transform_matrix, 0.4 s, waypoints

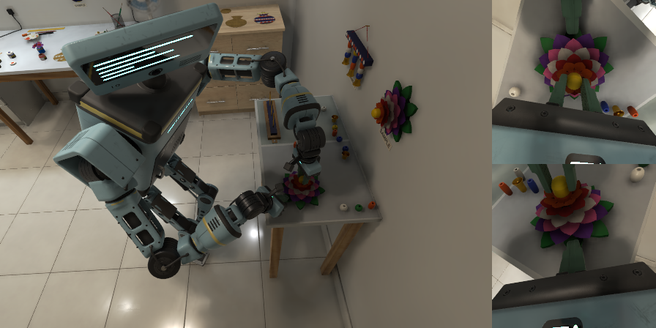R 533 -15 25, 43 65 -62, 84 -55 0, 0. L 581 57 80, 0 0 -100, -66 75 0, 26. Base. Camera 606 -534 881, -24 58 -78, 94 33 -5
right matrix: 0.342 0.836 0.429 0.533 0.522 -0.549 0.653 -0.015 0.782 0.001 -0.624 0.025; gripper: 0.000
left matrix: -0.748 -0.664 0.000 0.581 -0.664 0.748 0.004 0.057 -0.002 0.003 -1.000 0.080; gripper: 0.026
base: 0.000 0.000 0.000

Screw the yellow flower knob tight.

right matrix: 0.349 0.836 0.423 0.533 0.529 -0.549 0.647 -0.015 0.773 -0.002 -0.634 0.019
left matrix: -0.889 -0.458 -0.004 0.581 -0.459 0.889 0.004 0.057 0.002 0.006 -1.000 0.080; gripper: 0.018
